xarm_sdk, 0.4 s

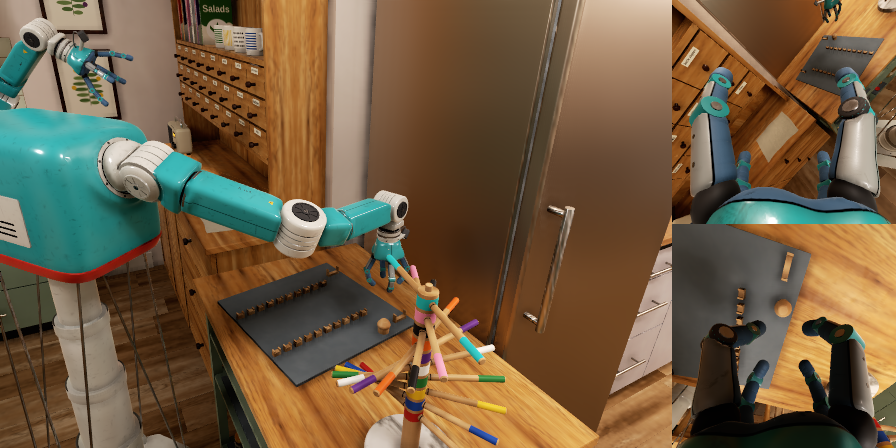R 393 -676 996, 1 -2 -100, -85 -53 0, 56, tips 0 -35 123, 35 0 123, 0 35 123, -35 0 123. L 361 146 1455, 43 -72 -55, -80 -59 14, 126, tips 0 73 123, 73 0 123, 0 -73 123, -73 0 123. Base. Camera -629 -966 1628, 84 36 -41, 40 -91 2
right.set_servo_cartesian([392.6, -676.4, 996.4, -180.0, -1.3, -58.2])
right.set_gripper_position(379)
right.move_thumb(0.0, -34.8, 123.4)
right.move_index(34.6, 0.0, 123.0)
right.move_middle(0.0, 34.9, 123.3)
right.move_ring(-34.8, 0.0, 122.9)
left.set_servo_cartesian([360.6, 145.6, 1454.8, 165.5, -55.6, -41.4])
left.set_gripper_position(850)
left.move_thumb(0.0, 72.7, 123.1)
left.move_index(72.8, 0.0, 123.1)
left.move_middle(0.0, -72.8, 123.1)
left.move_ring(-72.8, 0.0, 123.1)
base.move(0.0, 0.0, 0.0)

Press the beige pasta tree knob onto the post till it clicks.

right.set_servo_cartesian([398.7, -676.8, 971.4, -179.8, -0.2, -59.6])
right.set_gripper_position(378)
right.move_thumb(0.0, -34.9, 123.6)
right.move_index(34.5, 0.0, 123.7)
right.move_middle(0.0, 35.0, 123.3)
right.move_ring(-34.9, 0.0, 122.8)
left.set_servo_cartesian([360.1, 145.7, 1454.8, 165.5, -55.6, -41.5])
